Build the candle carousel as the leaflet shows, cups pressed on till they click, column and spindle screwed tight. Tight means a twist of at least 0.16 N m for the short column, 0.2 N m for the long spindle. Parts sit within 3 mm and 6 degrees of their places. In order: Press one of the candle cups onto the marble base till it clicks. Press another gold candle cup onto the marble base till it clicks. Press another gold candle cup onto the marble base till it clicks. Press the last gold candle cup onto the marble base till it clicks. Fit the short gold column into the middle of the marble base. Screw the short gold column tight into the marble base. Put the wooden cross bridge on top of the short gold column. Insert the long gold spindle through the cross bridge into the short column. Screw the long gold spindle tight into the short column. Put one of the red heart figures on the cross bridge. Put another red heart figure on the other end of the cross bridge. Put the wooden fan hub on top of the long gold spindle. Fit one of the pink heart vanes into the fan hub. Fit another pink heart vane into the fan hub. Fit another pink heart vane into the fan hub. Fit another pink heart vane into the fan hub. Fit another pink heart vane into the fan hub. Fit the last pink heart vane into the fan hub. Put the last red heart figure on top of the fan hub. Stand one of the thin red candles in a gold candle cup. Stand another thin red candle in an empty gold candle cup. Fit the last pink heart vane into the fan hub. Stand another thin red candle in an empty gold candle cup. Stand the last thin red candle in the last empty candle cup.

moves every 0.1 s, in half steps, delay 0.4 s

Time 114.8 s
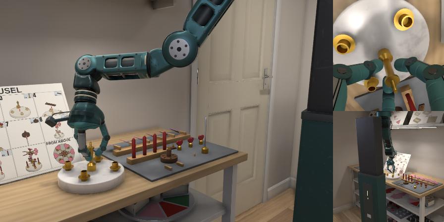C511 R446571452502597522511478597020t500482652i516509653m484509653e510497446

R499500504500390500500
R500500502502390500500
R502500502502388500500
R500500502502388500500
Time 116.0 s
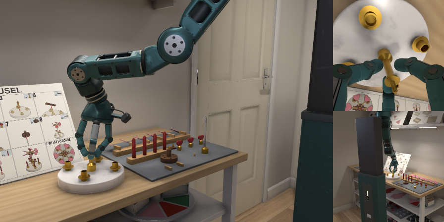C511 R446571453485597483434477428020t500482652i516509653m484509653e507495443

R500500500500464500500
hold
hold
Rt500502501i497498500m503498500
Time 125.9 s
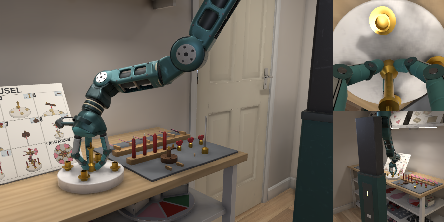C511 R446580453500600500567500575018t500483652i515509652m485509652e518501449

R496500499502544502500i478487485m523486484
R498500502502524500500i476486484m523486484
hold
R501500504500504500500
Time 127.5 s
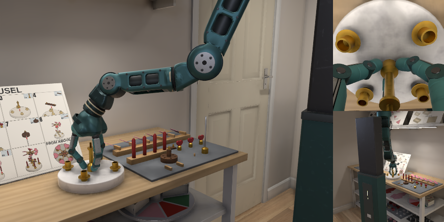C511 R446580453500600500599500512024t500481652i519511652m483510652e526506443

hold
hold
R500500500500480500500t500499500i502501500m499501500
R500500500500458500500
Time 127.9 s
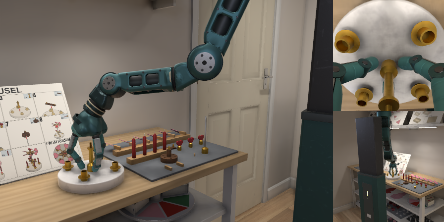C511 R446580453500600500599500512035t500474652i522513652m477513652e526506443

R500500500500434500500
R500500500500416500500
R500500502500406500500
R498500502500406500500
R498500500498424500500
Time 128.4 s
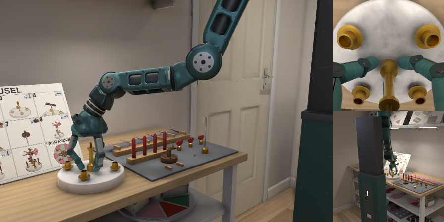C511 R446580453500600500597500526037t500473653i523513652m477513652e525505444

R500498500498444500500
R502498500500470500500
R500498500500490500500
hold
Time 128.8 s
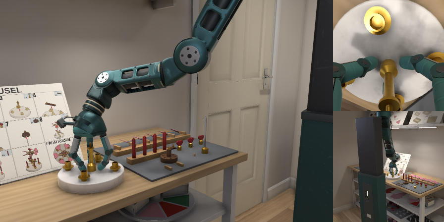C511 R446580453500600501562500579038t500473653i524514652m476514652e517501449

R500500500
Rt500503500i498499500m502499500
Rt500505500i496498500m503498500
Rt500505500
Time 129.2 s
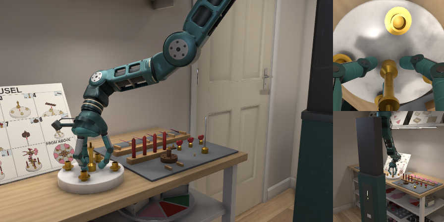C511 R446580453500600500539500592038t500473653i524514652m476514652e512497451

Rt500505500i496498500m503498500
Rt500505500i496498500m503498500
Rt500505500i496498500m503498500
Rt500505500i496498500m504498500
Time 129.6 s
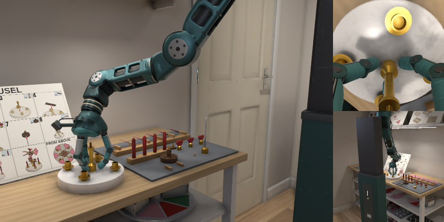C511 R446580453500600500539500592032t500477653i521512652m478513652e511497451

Rt500501500i499500500
Rt500502499i498499499m501500500
Rt500510495i488493494m510494495
Rt500518491i479488487m520489488
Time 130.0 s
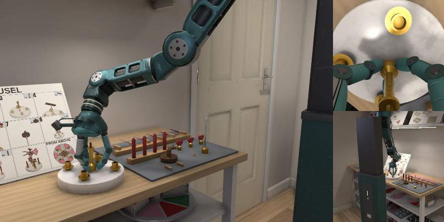C511 R446580453500600500539500592023t500482653i518510653m482511652e511497451

Rt500522487i473485482m525485483
R500498500500502500500t500521488i474485483m524486484
R500498500500514500500
R500498502500530500500
R500498502500548500500
R500498502500564500500
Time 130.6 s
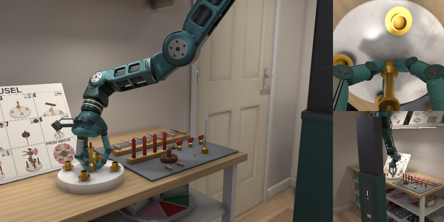C511 R446580453500600500540500592019t500484652i516509652m484509651e511497451

R499498504500572500500
R501498504500574500500
R504500503500576500500
R504500499500574500500
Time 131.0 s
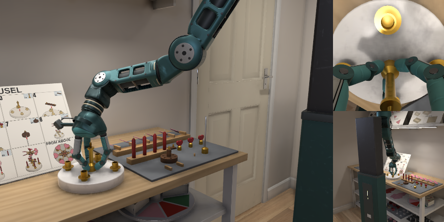C511 R446580452500600500557500582018t500485652i516509652m485509651e515500450

R504500497500560500500t500519490i478487485
R501500496502546500500
R502500500502526500500t500520489i476486484
R504500501500512500500
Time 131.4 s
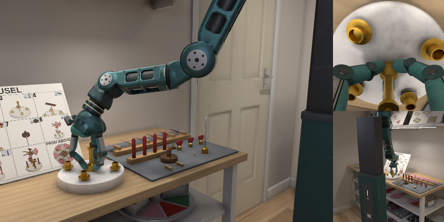C511 R445580453500600500590500544018t500485651i514508651m482511652e523504446

hold
hold
Rt500514493i480488488m518490489
Rt500505498i493496497m507496497
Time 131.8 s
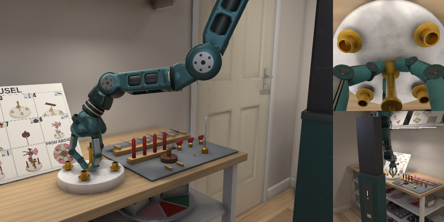C511 R445580453500600500599500514018t500486651i516509652m484509651e526505443

Rt500499500i501500500m499500500
Rt500499500m499501500
Rt500499500i501500500m498501500
Rt500499499i501501500m498501500
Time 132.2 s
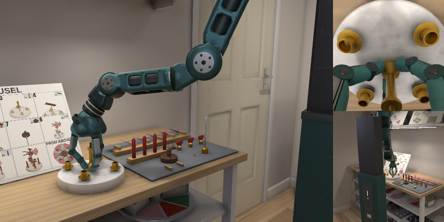C511 R445580453500600500599500513018t500485652i517510652m484509651e526505443

Rt500494499i504502499m495503500
Rt500492500i504502500
Rt500493500m497502501
Rt500497501
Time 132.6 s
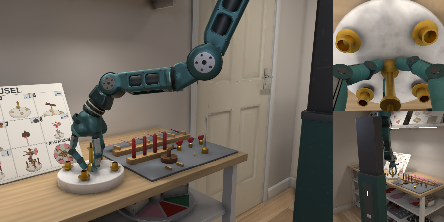C511 R446580453500600500599500512023t500482652i519511653m483510651e526505443

hold
hold
hold
R500478500
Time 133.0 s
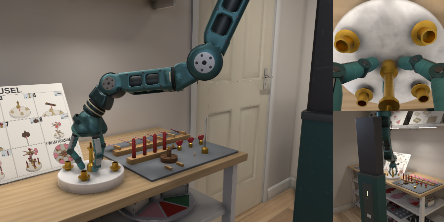C511 R446580453500600500599500512034t500475652i522513652m478513652e526505443

R500454502
R502432500
R502420502
R505416507500498500500
R511420520500494500500
R534438547500486498500
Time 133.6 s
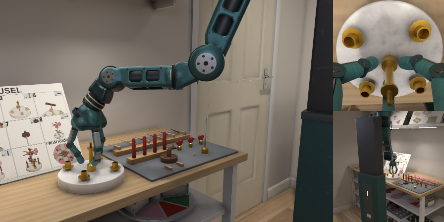C511 R446575453500600500599500512035t500474653i522513653m478513652e527506443

R555458574501478496500
R569480590501474496500
R572496594501470494500
R574506593501470494500
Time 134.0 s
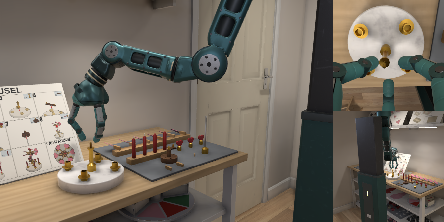C511 R448556456499600500599501515035t500474653i522513653m478513652e530507443

R574510593501468494500
R575512591501468494500
R575514591501468494500
R575518589501466496500
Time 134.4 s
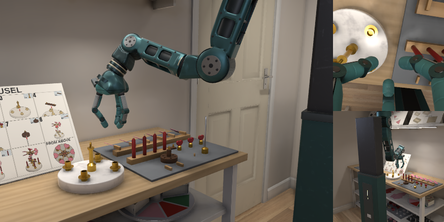C511 R460553472501600501595499531035t500474653i522513653m478513652e534508449

R577520587501466496500
R577524587501464496500
R575528585498462498500
R576532583498460500500
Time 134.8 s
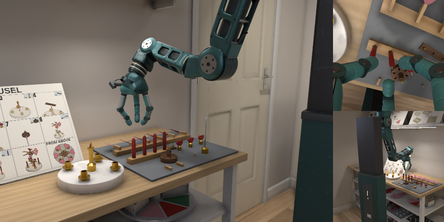C511 R476555492504600502585496552035t500474653i522513653m478513652e537507456

R574538577498458500500
R565552557498452502500
R553558537497450504500
R537556513497454506500
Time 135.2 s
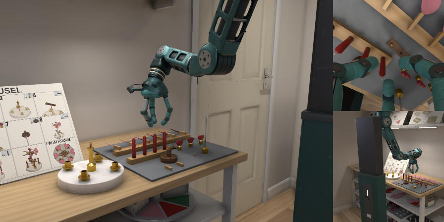C511 R494561512505600502566496575035t500474653i522513653m478513652e538504467

R520544499499464506500
R509526493500478502500
R503508496500492500500
hold
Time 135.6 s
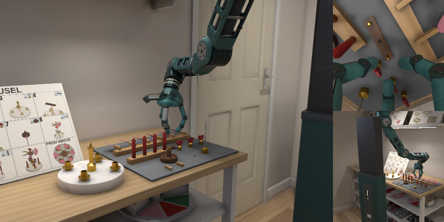C511 R506571523502600501541498591035t500474653i522513653m478513652e538498479

R500500500
Rt500503500i497499500m502499500
Rt500506500i495497500m504498500
Rm504498500
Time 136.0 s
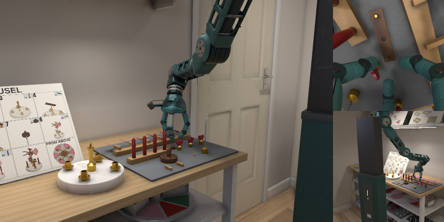C511 R509577522500600500524500597035t500474653i522513653m478513652e537496483

Rt500503499i496498499m504498499
R500502500t500509496i489493495m512493495
R500518502500498500500t500501500i499500500m501499500
R500534502
R498540502500498500500t500496502
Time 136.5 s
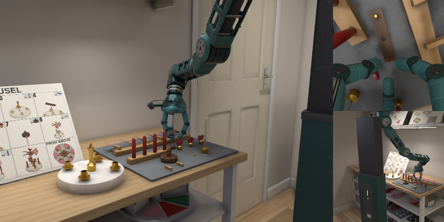C511 R509577522500600500524500597027t500479653i519511653m481511653e537496483

R498534500
R500520500
hold
hold
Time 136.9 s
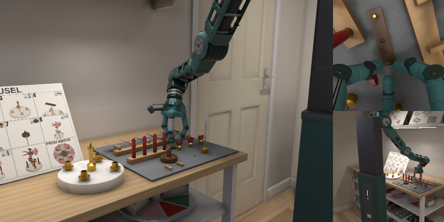C511 R509581522500600500523500597020t500482652i516509652m484509652e536494485

hold
hold
R500498500
hold
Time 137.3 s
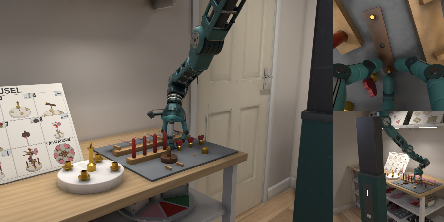C511 R508585522500600500523500597022t500481652i517510652m483510652e534489491

R500500500
hold
hold
Rt500503500i498499500m502499500
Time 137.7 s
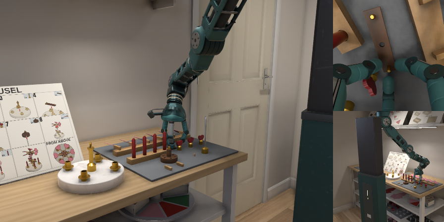C511 R509585522500600500523500597022t500481652i517510652m483510652e534489490

Rt500505500i496498500m504498500
Rt500505500
Rt500505500i496498500m504498500
Rt500505500i496498500m504498500
Rt500505500i496498500m504498500
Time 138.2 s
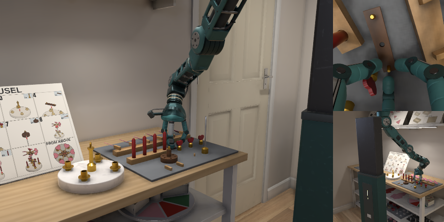C511 R509585522500600500523500597022t500481652i517510652m483510652e534489490

Rt500505500i496497500m504498500
Rt500505500i496497500m504498500
Rt500505500i495497500m504498500
Rt500502498i497498498m502499498
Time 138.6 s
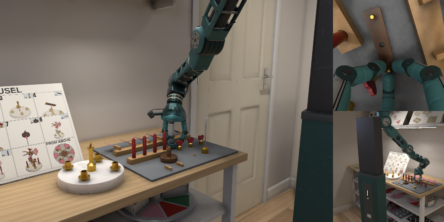C511 R509585522500600500523500597010t500488653i512507653m488507652e534489490

Rt500505496i493496495m507496495
Rt500508494i489494492m510494493
Rt500509495m511494494
hold
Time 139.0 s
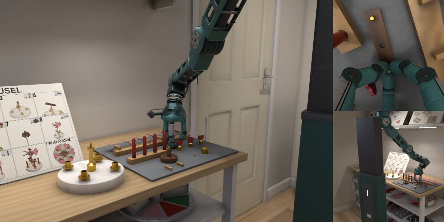C511 R508585523500600500523500597003t500492654i509505654m491505653e534489490

Rt500508496
hold
hold
R498488500
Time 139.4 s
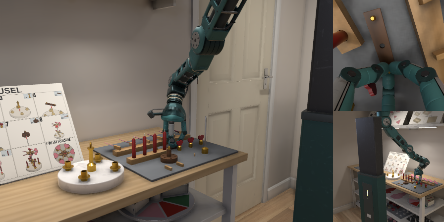C511 R509585522500600500523500597001t500493652i508505652m492505652e534489490

R500476500
R500470498
R500470498
R500480500
hold
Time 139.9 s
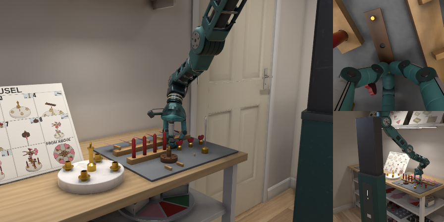C511 R508584523500600500523500597001t500493652i508505652m492505652e534490489

hold
R500500500
hold
hold
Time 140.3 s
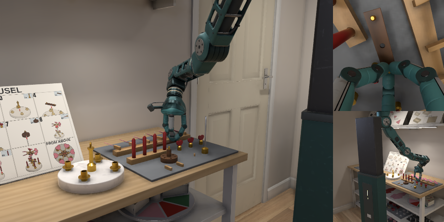C511 R508578522500600500523500597001t500493652i508505652m492505652e537495484

R486484498500510498500
R468464496500522498500
R451446487498530498500
R439438472496532497500
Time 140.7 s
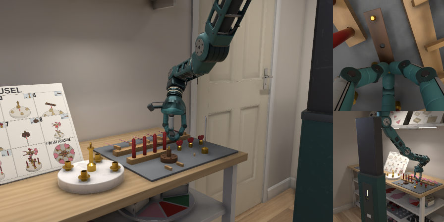C511 R508578523500600500523500597001t500493652i508505652m492505652e537495484

R428440452498528500500
R422448435500518502500
R420456421
R423462415501498504500
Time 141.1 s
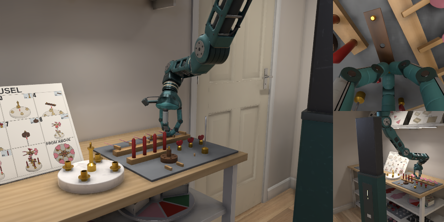C511 R503572521501600500536500593001t500493652i508505652m492505652e536497481

R425466409501490506500
R430470408501484506500
R432474408501478504500
R432478406499474504500
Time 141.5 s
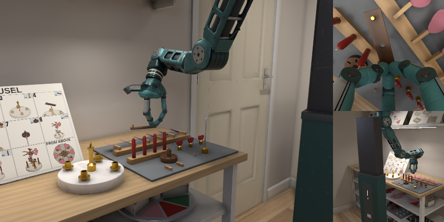C511 R487560509501600499549500587001t500493652i508505652m492505652e533501471

R434480406499470504500
R436484407499468504500
R441492411499466504500
R448502420499466504500
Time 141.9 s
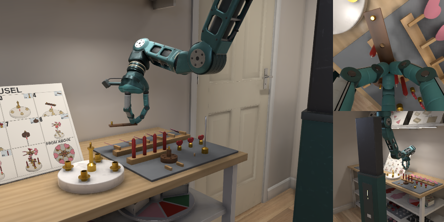C511 R474554492498600501541500591001t500493652i508505652m492505652e529503462

R464514439500470502500
R478522457500478500500
R489516478500488500500
hold
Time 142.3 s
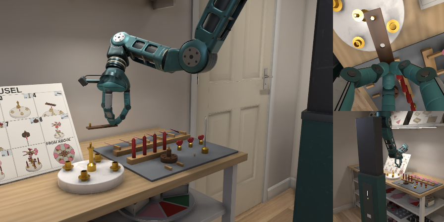C511 R459550469496600500517500599001t500493652i508505652m492505652e522502456

hold
R500500500
R500502500
R500510500505498495500
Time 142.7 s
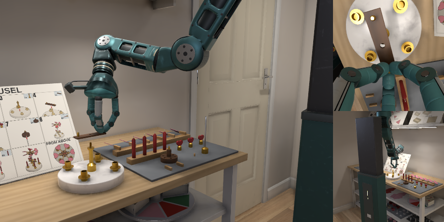C511 R453554459495600500500500600001t500493652i508505652m492505652e517500453

R500516500507498493500
R498518500505498495500
R498518500m510493494
R500514500
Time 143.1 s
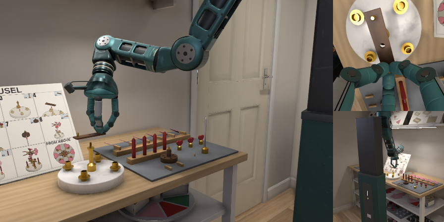C511 R453554459495600500500500600001t500493652i508505652m492505652e517500453

R500512500
hold
hold
hold
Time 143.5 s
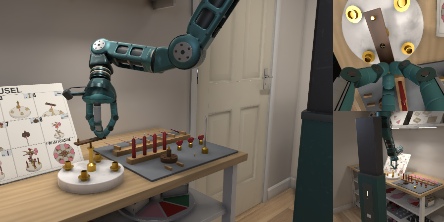C511 R453558459499600503499497600001t500493652i508505652m492505652e515499453

R500510500
R502520500
R502516500
hold
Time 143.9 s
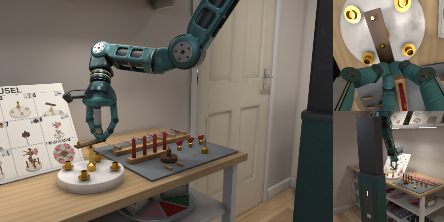C511 R453559459499600503499497600001t500493652i508505652m492505652e515499453

Ri490493494m510493494
Rm510493494
Rt500506497i492495495m508494495
R500498500t500502499i497498498m503498498
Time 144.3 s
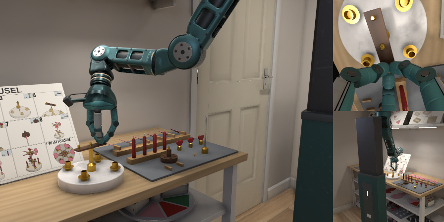C511 R453562459499600503499497600001t500493652i508505652m492505652e515499453

Rt500499500i501500500m499500500
R500496500t500499500i501501500m499501500
R500494500t500498500i501501500m498501500
R500480500t500498500i502501500m498501500
R500466500t500494500i505503500m495503500
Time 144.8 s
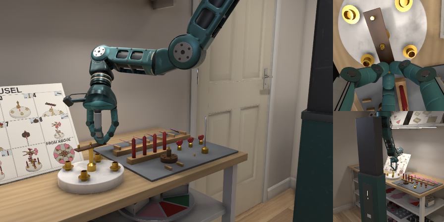C511 R453562459499600503499497600002t500492652i509505652m491505652e515499453

R500474500t500493500
R500490500
Rt500497500
hold
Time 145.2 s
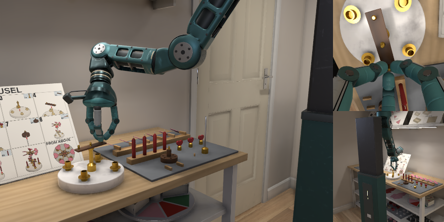C511 R453560459499600503499497600006t500490652i510506652m490506652e515499453

R504500503500502498500t500497500i503501500m497502500
R519494511500512498500t500494500i505503500m495503500
R539488521503524496500
R562484531503536494500
R580480539503544492500
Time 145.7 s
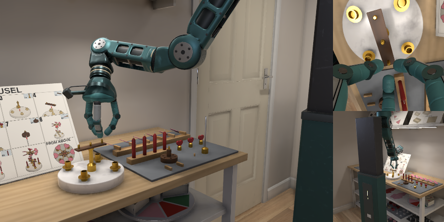C511 R453557459499600503499497600018t500483652i515509653m485509652e515499453

R587480546505552491500
R590482552507556491500
R590484554507558493500
R590484554507556493500
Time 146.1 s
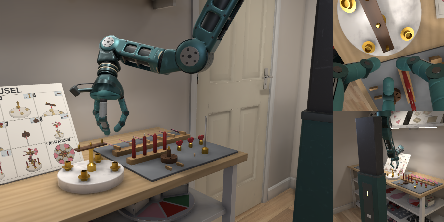C511 R458555462501600504510496599028t500477652i519511652m481511652e522503452

R590484554509556493500
R591486557509556493500
R591486557507554493500
R591486557507554493500
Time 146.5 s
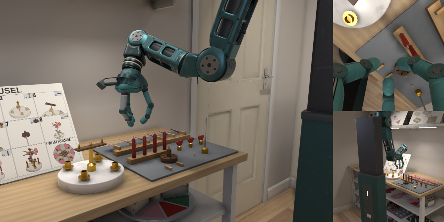C511 R477551473509599506547491588029t500477652i520511653m480511652e536508451

R591488557507554493500
R591490557507552495500
R593492557507552495500
R593496557505552495500
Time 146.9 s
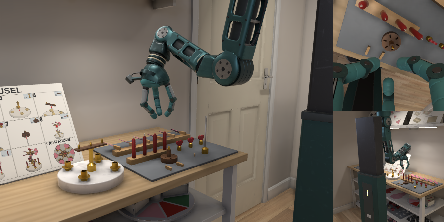C511 R496547485515599506578485561029t500477652i520511653m480511652e546510448

R588504554505550495500
R578512549504546497500
R562524537502536498500
R543528526502524498500
